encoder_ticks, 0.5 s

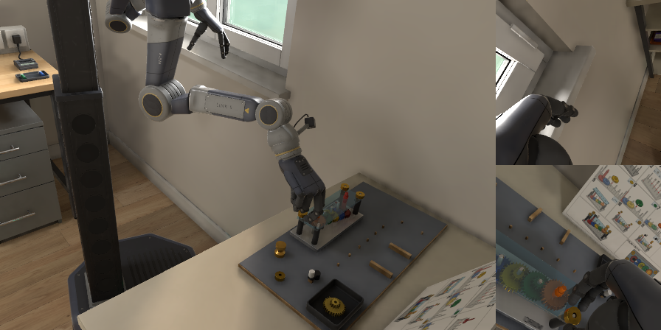R joints 78 0 -28 95 -15 -60 24, 308 -525 90, 0 0 -100, 32 -95 0, 21, tips 15 28 124, 24 64 125, 6 65 125, -9 40 63, -21 39 57. L joints -91 -39 77 137 34 -93 19, 315 178 253, -16 6 -98, -92 34 17, 96, tips 15 12 123, 21 -106 124, 4 -106 125, -13 -107 122, -28 -104 102. Torso joints 733. Base. Camera -163 -1142 671, 39 76 -53, 91 -41 8
2939,2044,1731,3126,1882,1363,2324,21,15,28,124,24,64,125,6,65,125,-9,40,63,-21,39,57,1008,1609,2924,3603,2433,992,2268,96,15,12,123,21,-106,124,4,-106,125,-13,-107,122,-28,-104,102,733,0,0,2048

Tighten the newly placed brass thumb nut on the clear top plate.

2887,2081,1699,3097,1757,1262,2604,0,16,43,120,23,57,123,6,58,123,-10,41,59,-21,41,55,1006,1609,2925,3603,2432,991,2269,96,15,12,123,21,-106,124,4,-106,125,-13,-107,122,-28,-104,102,733,0,0,2048
